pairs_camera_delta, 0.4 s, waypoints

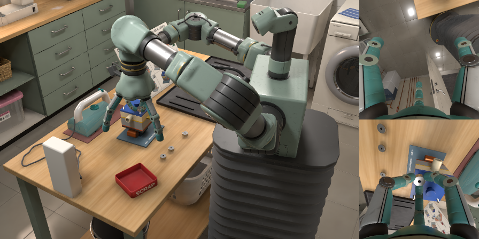R -163 -50 1631, 0 82 57, -72 -40 56, 20, tips 0 -17 146, 16 9 146, -15 9 146. L -106 7 1014, 1 82 57, 28 -55 79, 142, tips 0 82 147, 71 -41 147, -71 -41 147. Base. Camera 1060, 0 -82 -57

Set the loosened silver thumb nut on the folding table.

R: position x=+35 y=-22 z=-23 grip=-15 thumb thumb_x=+0 thumb_y=+11 thumb_z=-6 index index_x=-15 index_y=-9 index_z=-8 middle middle_x=+16 middle_y=-9 middle_z=-9 | L: position x=+0 y=+1 z=+0 rotation rx=+0.0 ry=+0.0 rz=+0.0 | base forward=+0 left=+0 turn_left=+0.0
